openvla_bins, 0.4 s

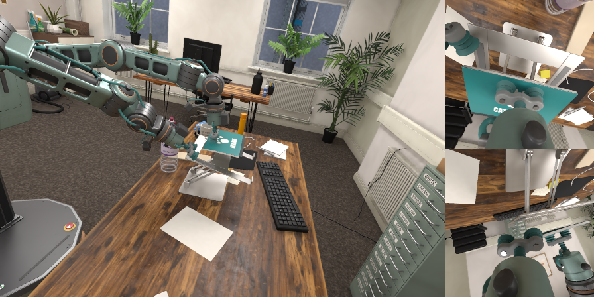R -88 11 746, 71 51 48, -18 -53 83, 40. L -26 -30 836, 2 91 42, 15 -41 90, 0. Camera 1191, 15 -88 -45

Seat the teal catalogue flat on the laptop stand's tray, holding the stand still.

128 129 129 128 128 128 255 128 128 128 128 128 128 0
